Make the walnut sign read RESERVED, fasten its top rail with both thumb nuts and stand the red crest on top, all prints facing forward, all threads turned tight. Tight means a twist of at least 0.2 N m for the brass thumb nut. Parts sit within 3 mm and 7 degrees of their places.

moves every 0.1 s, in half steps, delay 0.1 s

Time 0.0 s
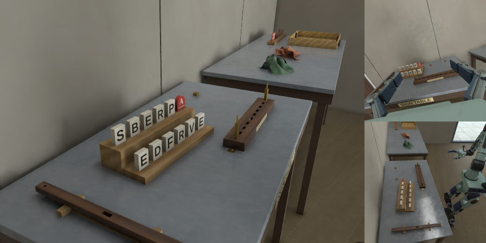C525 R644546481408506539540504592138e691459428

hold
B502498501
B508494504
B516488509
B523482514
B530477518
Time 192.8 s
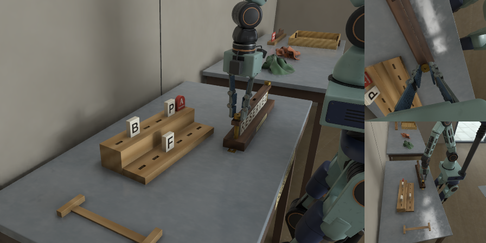C525 R544594474500600500575500434024e585446478

R499498499501608501500
R499498499501608501500
R497498500501608501500
R497498500501606501500
R497498500501608501500
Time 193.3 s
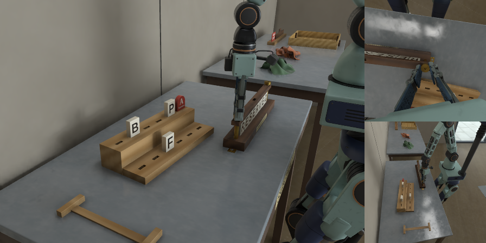C525 R544594474500600500483500401024e583445470

R499498501501606501500
R499498501501610501500
R499498501501608501500
R499498501501608501500
R499498501501604501500
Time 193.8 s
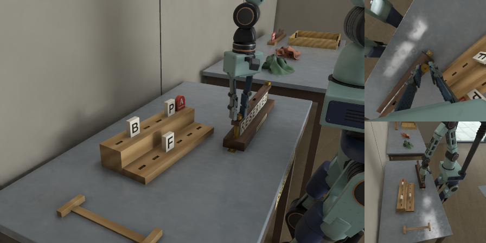C525 R544594474500600499407500464024e582446464

R499498501501586501500
R500498500501566501500
R500498500501556501500
R500498500501550501500
R500498500501530501500
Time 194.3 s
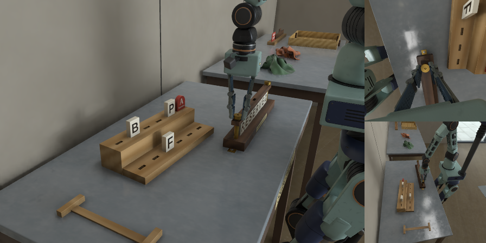C525 R544594474500600499408500539024e581446458

R500498500501510501500
hold
hold
R500498500500530500500
R500498500500554500500
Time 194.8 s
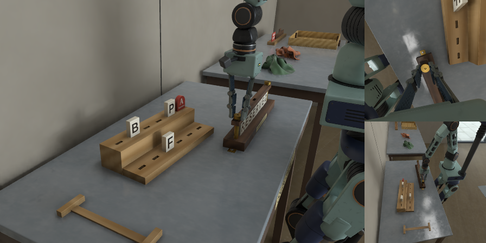C525 R544594474500600500414500551024e581446457

R500498500500538500500
hold
hold
R500498500500502500516
hold
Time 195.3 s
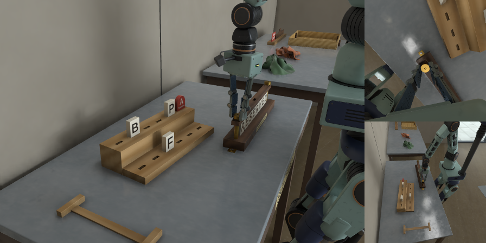C525 R544594474500600500429500571024e580446455

hold
hold
R499496501
R494476505
R484456512
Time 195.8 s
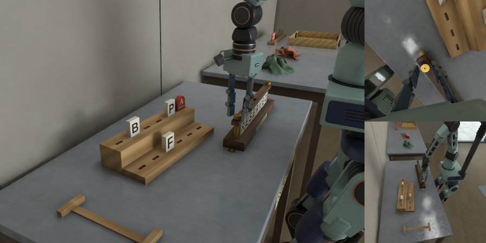C525 R544593474500600500430500571040e581446455

R469452523494498508500
R456462535485496514500
R452476542480492516500
R449488539477490522500
R448496538474490524500
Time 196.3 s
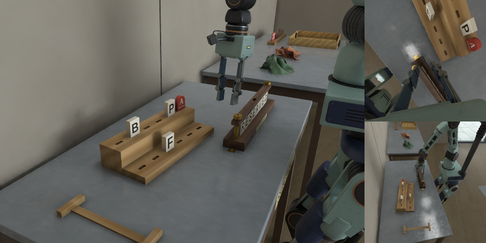C525 R535583481491599490427501569040e586443462

R448500538474490524500
R445500540474490524500
R447500540472492523500
R447500540472492523500
R447500540472490523500
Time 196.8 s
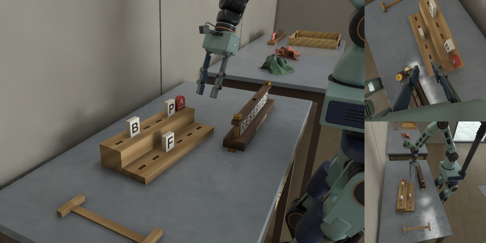C525 R520582492472589464421501562040e578450481

R448498538471490522500
R449500536472492520500
R450504538480494516500
R453508535485496511500
R462514530493498507500
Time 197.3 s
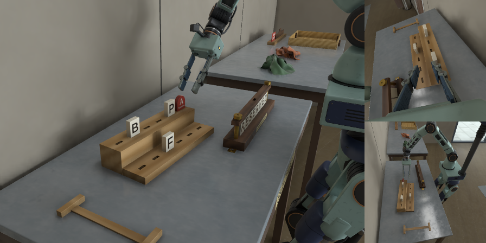C525 R505582503461571441416500555040e569465501

R472520520
R487514509
hold
hold
R500500500500500500500
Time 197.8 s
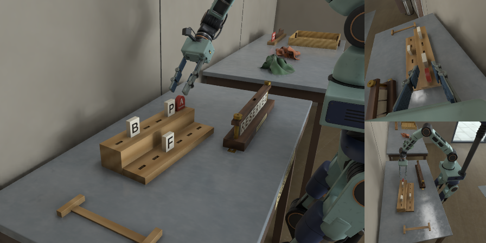C525 R499585507460568438416500554040e566473506

hold
hold
hold
R500514500500500500489
R500530500
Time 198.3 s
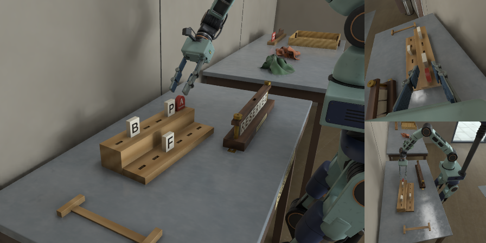C525 R499585507460568438416499554040e566473506

R499536501
R499532501
R500528500
R500522500
R500512500
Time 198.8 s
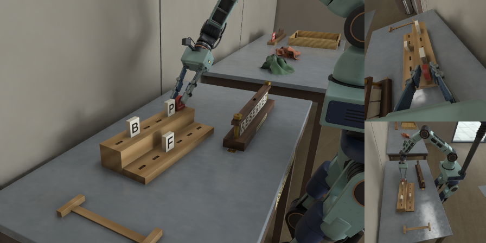C525 R498594507460568438416500554029e563478509

hold
hold
R500500500500500500471
hold
hold
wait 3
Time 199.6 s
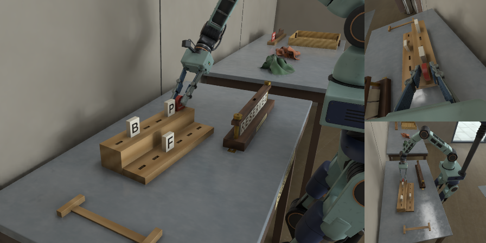C525 R498595507460568438416500554028e563479510

hold
hold
hold
hold
R500490500
R500472500
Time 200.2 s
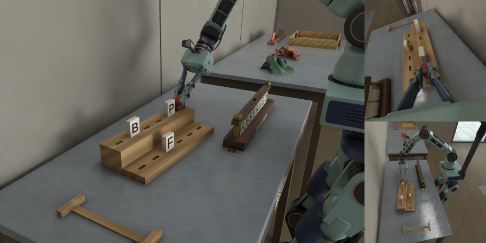C525 R498595507460568438416500554013e563479510

R508456500
R524446500
R548450502499498499500
R575468504499494499500e530466491
R589486505497492500500
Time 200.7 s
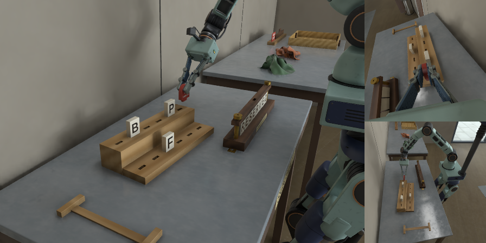C525 R504584508460568438416500554013e568470506

R595492505497494500500
R599496504500494500500
R599498504500492500500
R596498504499492499500
R592498505499492499500
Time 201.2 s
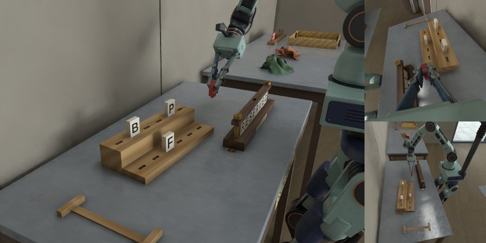C525 R530582509463568436413499549013e578463507

R585498503
R576500503500494497500
R564502504
R554506502
R542510502500498500500
